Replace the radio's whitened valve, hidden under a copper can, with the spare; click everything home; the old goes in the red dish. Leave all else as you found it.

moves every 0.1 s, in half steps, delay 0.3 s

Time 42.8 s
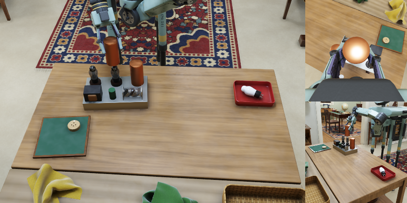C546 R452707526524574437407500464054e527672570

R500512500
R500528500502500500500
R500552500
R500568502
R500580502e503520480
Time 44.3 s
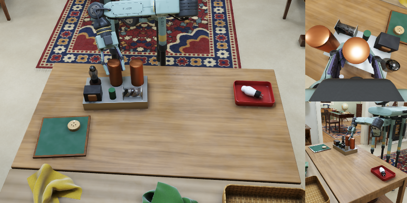C546 R452736527524575438407500464054e528683561

hold
hold
hold
hold
R500496500504500502500
R500490500510500505500
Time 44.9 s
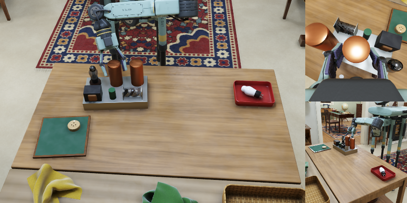C546 R452737527524575439407501464072e528684560

R500484498520500507500
R500478498527500510500
R500474498531502512500
R500472500533502512500
R500470500535500514500
R498470500535500514500
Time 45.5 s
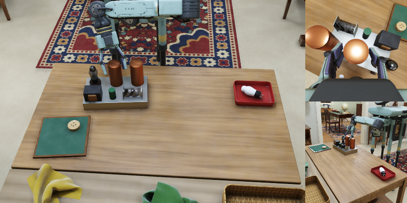C546 R452734527520583448407500464072e530686561

R500470500535500512500
R500470500535500512500e496498498
R500472498533500512500e496484506
R500474498529500512465e496488504
R500480500521500509500
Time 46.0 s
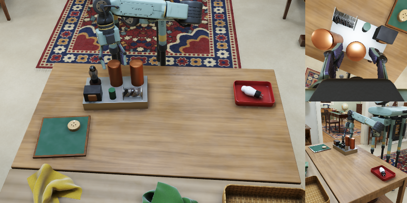C546 R452726527509597476406500465072e532691560

R500488500514500505500
R500494500508500503500
hold
hold
R500500500500500500488
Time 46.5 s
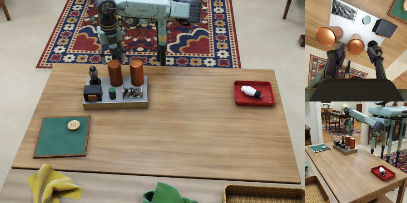C546 R452720527500600499406500465060e531690560

hold
hold
hold
R500502500
R500512502
